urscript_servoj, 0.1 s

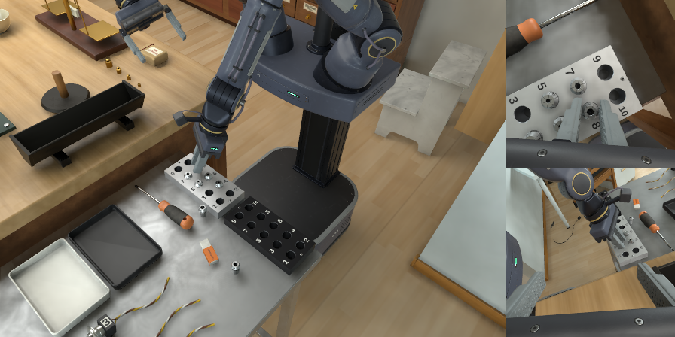R joints 6 24 -16 103 42 74 66, 435 -182 263, 4 83 -56, 96 -19 -22, 110. L joints -36 61 -28 99 46 13 126, 526 23 45, 31 -19 -93, -52 -85 0, 20. Torso joints 539. Camera 967 593 787, -52 -45 -73, -67 74 3
servoj([0.1128, 0.4123, -0.2848, 1.7896, 0.7410, 1.2852, 1.1485]) # right
rq_move(0) # right
servoj([-0.6250, 1.0644, -0.4836, 1.7342, 0.7985, 0.2189, 2.1939]) # left
rq_move(208) # left
set_torso([0.539])

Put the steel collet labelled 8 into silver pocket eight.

servoj([-0.6148, 1.0733, -0.4732, 1.7315, 0.8013, 0.2086, 2.1878]) # left
rq_move(173) # left
